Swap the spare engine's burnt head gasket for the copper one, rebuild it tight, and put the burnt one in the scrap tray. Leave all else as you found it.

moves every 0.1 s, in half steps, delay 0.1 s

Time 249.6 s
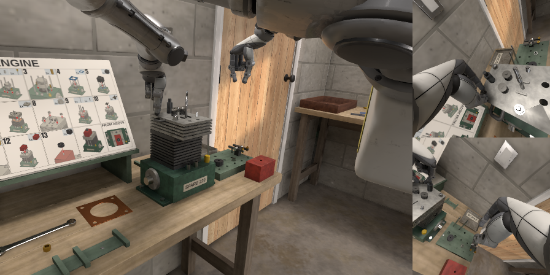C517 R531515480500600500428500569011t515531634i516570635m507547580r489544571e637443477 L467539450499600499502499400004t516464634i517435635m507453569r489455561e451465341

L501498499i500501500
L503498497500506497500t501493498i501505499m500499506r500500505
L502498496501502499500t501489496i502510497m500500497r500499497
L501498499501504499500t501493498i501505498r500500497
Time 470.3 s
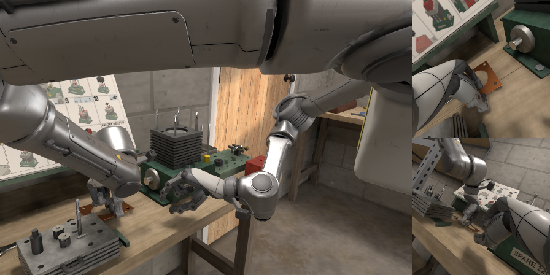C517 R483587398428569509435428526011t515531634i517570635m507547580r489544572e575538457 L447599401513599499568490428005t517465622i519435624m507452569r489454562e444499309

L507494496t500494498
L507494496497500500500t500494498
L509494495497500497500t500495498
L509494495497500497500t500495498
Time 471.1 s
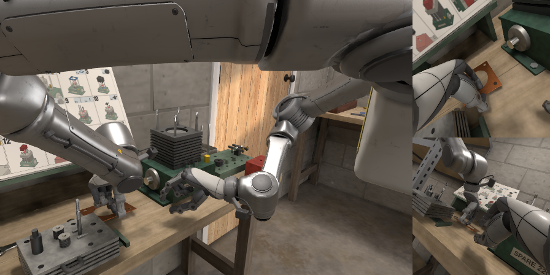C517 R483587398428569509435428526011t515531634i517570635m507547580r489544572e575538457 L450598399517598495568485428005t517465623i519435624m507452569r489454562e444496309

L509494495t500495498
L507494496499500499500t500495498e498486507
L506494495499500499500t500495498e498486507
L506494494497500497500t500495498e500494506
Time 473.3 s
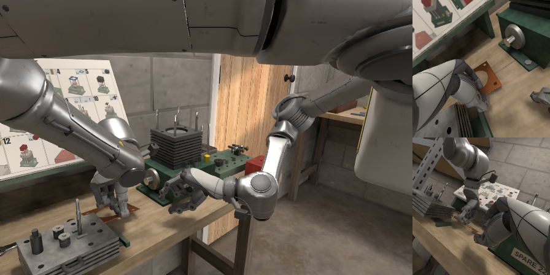C517 R482588398428568509435428526011t515531634i517570635m507547580r489544572e574538457 L452596396520598492567480429005t517465623i519435624m507452569r489454562e444492309

R449518504500498500500e471496481 Lt499495499
R448518503e468496478 Lt499495499
R449518504500498500500e471498478 Lt499495499
R459512503e479498481 Lt499495498
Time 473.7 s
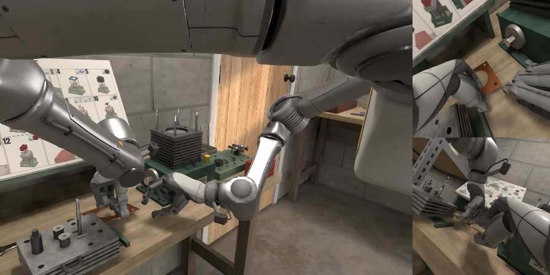C517 R471592399428568508435428525011t515531634i517570635m507547580r489544572e568538452 L452596396520598492567480429005t517465623i519435624m507452569r489454562e444492309

R469506505e485498487 Lt499495498
R477502505e488498490 Lt499495498
R482500504 Lt499495498
R482498504 Lt499495498
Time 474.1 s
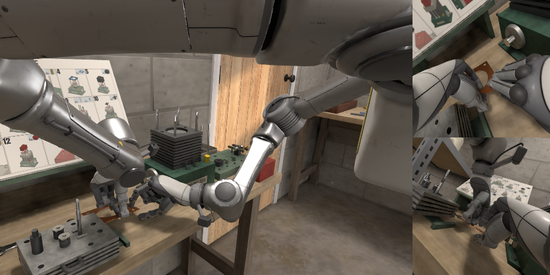C517 R463594399428569508435428524011t515531634i517570635m507547580r489544572e565538449 L452596396520598492567480429005t517465623i519435624m507452569r489454562e444492309

R482498504 Lt499495498
R482498504 Lt499495499
R483498505 Lt499495499
R486496502 Lt499495498
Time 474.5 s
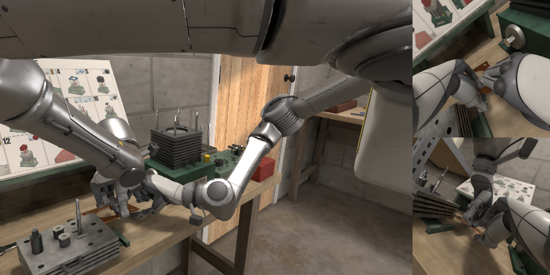C517 R458594400428569508435428524011t515531634i517570635m507547580r489544572e563538447 L452596396520598492567480429005t517465623i519435624m507452569r489454562e444492309

R489494503 Lt499495498
Lt499495498
Lt499495498
Lt499495498
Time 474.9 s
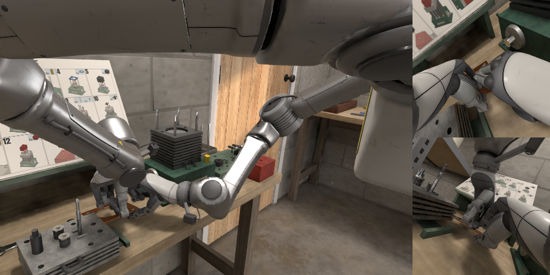C517 R455594401428569508435428524013t515529634i517570635m507547580r489544572e562537447 L452596396520598492567480429005t517465623i519435623m507452569r489454562e444492309

Rt500502500 Lt499495498
Lt499496499i500504499
Lt500498500i500502500
Lt500501500i500499500
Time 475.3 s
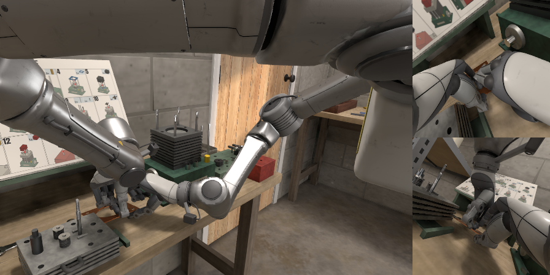C517 R455594401428569508435428524013t515530634i517570635m507547580r489544572e562537447 L452596396520598492567480429005t517465623i518435624m507452569r489454562e444492309

Rt501503500
Lt500502500
Li500498500
Lt500503500i500497500
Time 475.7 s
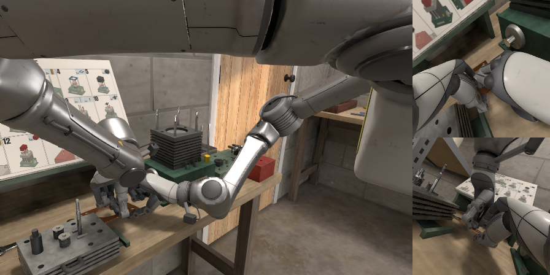C517 R455594401428569508435428524011t515531635i517570635m507547580r489544572e562537447 L452596396520598492567480429007t517467623i519434623m507452569r489454562e444492309

Lt499504500i499493500m500501503r500501502
Li499494500m500501506r500501505
Li499497500m500500507r500502507
Lm500500506r500501506
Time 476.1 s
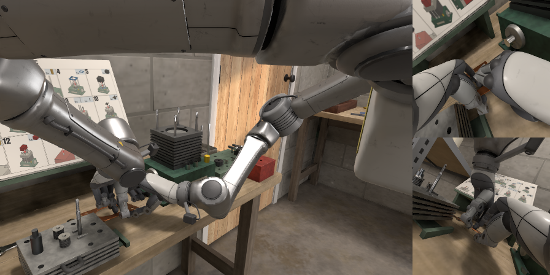C517 R455594401428569508435428524010t515532634i517570635m507547580r489544572e562537447 L452596396520598492567480429014t516470623i518427623m507453574r489456565e444492309

Rt500500499 L503498500500502500500i500501500m500500504r500501504
Lm500500503
Lr500500501
L501494499
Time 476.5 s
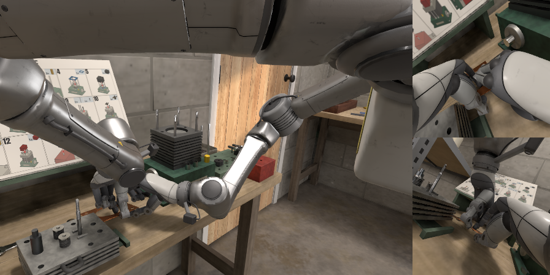C517 R455594401428569508435428524011t515531634i517570635m507547580r489544572e562537447 L453596396520598491567480428014t516471623i518428623m507453579r489457571e444492309

Rt500500501 L501476499499498501500
L503456500
L503442500
L501434501
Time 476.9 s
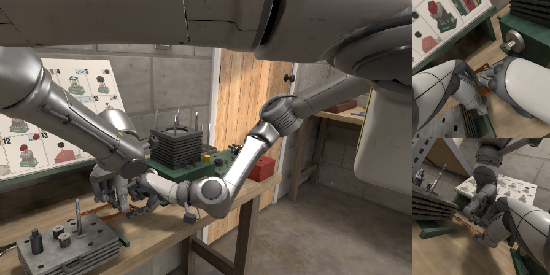C517 R455594401428569508435428524012t515531635i516571635m507547580r489544572e562537447 L452591396519598491567480429014t516471623i518428624m507453580r489457571e443489308

R501490501494500503500 L496426504503506503500e500446492
R500482506491502505500t500502500i500499500 L489418505504512507500e502440487
R501480507490504507500t500504499i500498500 L484406507507518510500e505434482
R501480507489504505500t501510497i501492498m500500498r500500498 L481396509505520511500
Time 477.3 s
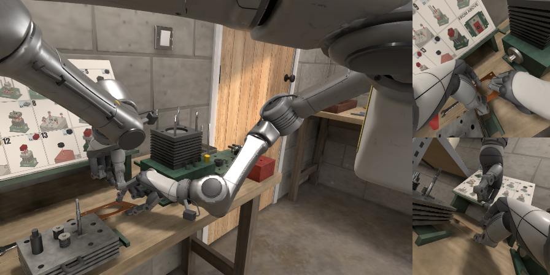C517 R455592401426567506437428528011t515531635i517570635m507547580r489544572e562537447 L450575397516599493564484425014t516471623i518428624m507453580r489457571e443478305

R501480507487504507500t502521493i503482494m500500496r500500497 L479390509507520513500
R501482507487506507500t502524491i503478491r500500497e501502501 L479392509507520513500
R503484506490506507500t502524489i504479489m500500497r500500497 L479394509507520510500
R501486504490506507500t502526487i505476487m500500497r500500497 L481400509507518510500
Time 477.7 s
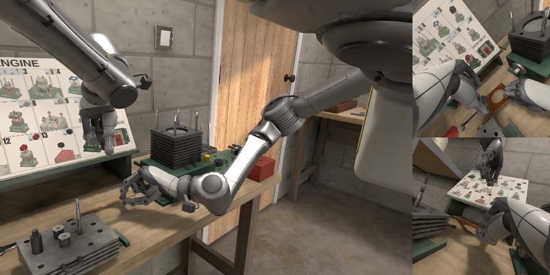C517 R455588403423564502441428537000t518545631i518558632m507547577r489544568e564537448 L445552399505600496553494415014t516471623i518428624m507453580r489457571e445464299

R501488504490508507500t502526486m500500497r500500497 L484418507505514509500e515452486
R501490504493508507500t502527486i505475486m500500497r500500497 L489442505503510506500
R503492503495508510500t502528486i505474486m500500497r500501497 L496468504501506504500
R504498502498506510500t502528486m500500497r500501497
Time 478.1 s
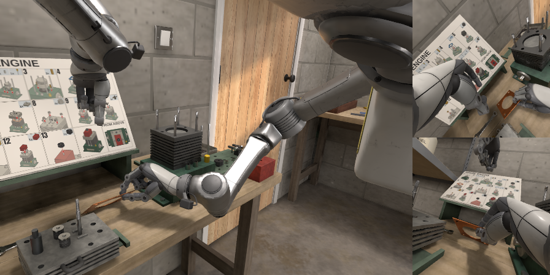C517 R454586404420561503447428544000t518546631i518557632m507547573r489544564e564539447 L441537400500600500545500410014t516471623i518428624m507453580r489457571e449454295

R504498499500506508500t502528486i505473485m500500497r500501497
R501498499498504507500t503528485i506471484m500500497r500501498
R501498499500502506500t503528485m500501498
R503498500501502504500t503528485m500501498r499502499
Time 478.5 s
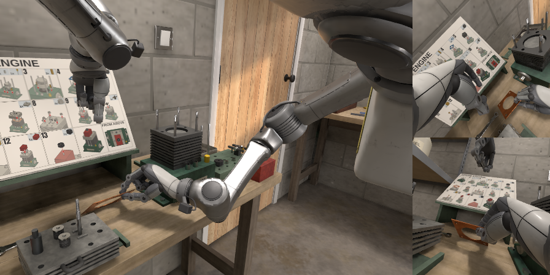C517 R454586404417556505452425547000t518546631i518557633m507547569r489545561e565542445 L441537400499600500544500410014t516471623i518428624m507453580r489457571e449453294

Rt503529484m500501499
Rt503529484
Rt503529484
Rt503529484
Rt503529484
Rt502529484
Rt502529484
Rt502529484
Rt502529484
R503496500t502529485 L503496500
R503486500t502529485 L496486498
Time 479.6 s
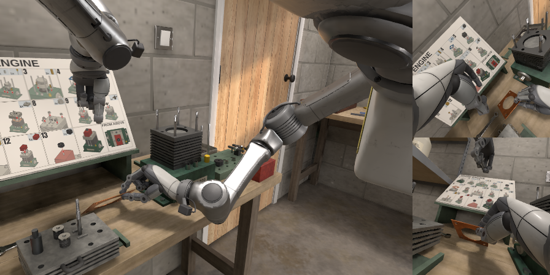C517 R454586404417555506454424546000t518546631i518557633m507549568r488547560e565543444 L441537400499600500544500410014t516471623i518428624m507453580r489457571e449453294

R503474500t502529484 L486470497500502500500
R503466500t502529485i506471483e494484511 L475452494500506500500
R503464500t502528485e493482513 L468438492500508500500
R504464499t502528485e494484511 L465434492500508500500
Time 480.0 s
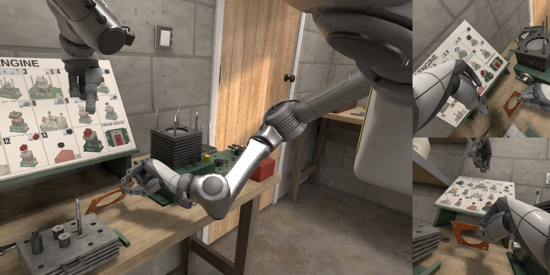C517 R455581404417555506454425546000t518547631i518558633m507549568r488547560e565541446 L437530399500600500542500409014t516471623i518428624m507453580r489457571e450450293

R504466499t502528485e498486510 L466436493500508500500
R506466500t502528485i506470482e498486510 L472448496500506500500
R507466502500500503500t502528485e500486511 L482462498500504500500
R508468500503500506500t502528485 L493478498
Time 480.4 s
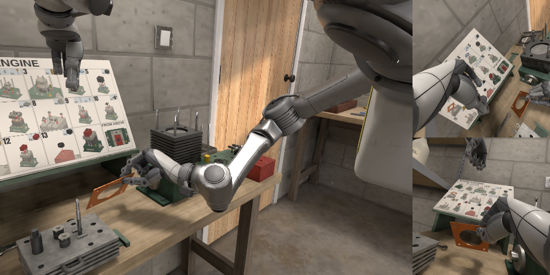C517 R455574404417555506454425546000t518547631i518558633m507549568r488547560e564538449 L430519398500600500537500407014t516471623i518428624m507453580r489457571e453443290

R508472500507500510500t502528485 L499490499
R514468500512498516500t502528485
R518458502516498523500t502528485
R521452502516498526500t502528485e498486510
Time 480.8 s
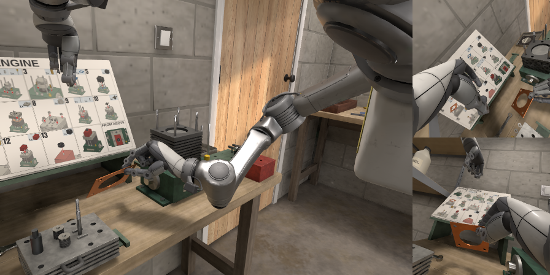C517 R457567404412547509460418541000t518547631i518558633m507549568r488547560e565536451 L428517398500600500537500407014t516471623i518428624m507453580r489457571e454442290

R523450503516498526500t501527485
R524446502519496526500t501527485
R524446502519496526500t501527485
R523448503518498525500t501527486e495480513
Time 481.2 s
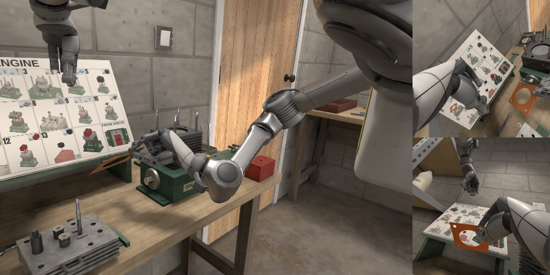C517 R461556405405529512475407529000t518547631i518558633m507549568r488547560e565533453 L428517398500600500537500407014t516471623i518428624m507453580r489457571e454442290

R524448505518498525500t501527486e495478513
R525450509518498527500t501527486e497476514
R528452515519498529500t501527486
R528458521518498525500t501527485
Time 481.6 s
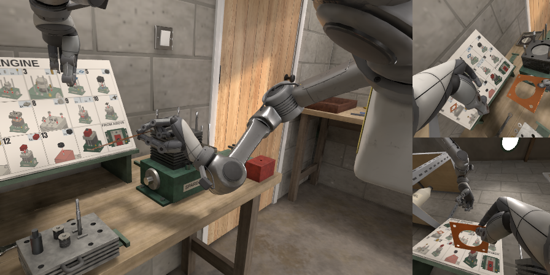C517 R466545406401510513492402516000t518547631i518558633m507549568r488547560e565529457 L428517398500600500537500407014t516471623i518428624m507453580r489457571e454442290

R528462526514498520500t501527485i506470481
R530466532509498516500t501527486
R533468535508498512500t501527486
R534472542508498512500t501527486e523472530
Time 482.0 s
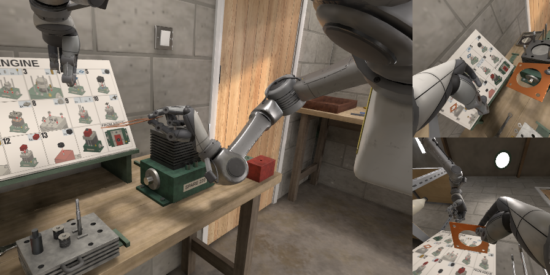C517 R472537412401496512505400507000t518547631i518558633m507549568r488547560e568524462 L428517398500600500537500407014t516471623i518428624m507453580r489457571e454442290

R534476545507498510500t501527486e522472529
R533480546507500510500t501527486e526476528
R534482548507500510500t501527486e528478526
R536482546507500510500t501527486
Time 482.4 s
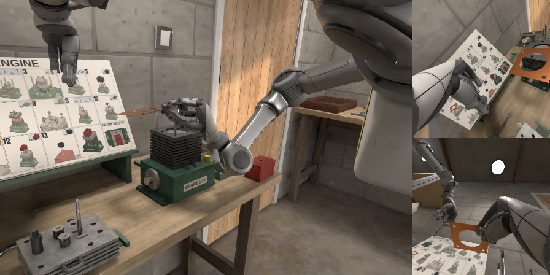C517 R479532421401488511512401502000t518547631i518558633m507549568r488547560e573518468 L429517398500600500537500407014t516471623i518428624m507453580r489457571e454442290

R536484546507500510500t501527486
R533486546505498511500t501527486
R531490545507498510500t501527486
R530496540t501527486e522486515
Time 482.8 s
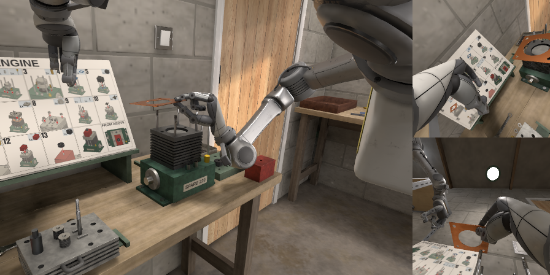C517 R485529431402481509519402497000t518547631i518558633m507549568r488547560e580514474 L429517398500600500537500407014t516471623i518428624m507453580r489457571e454442290

R527500538t501526486
R525504535t500526486i506469481
R525510532t500526486
R525512532t500526486
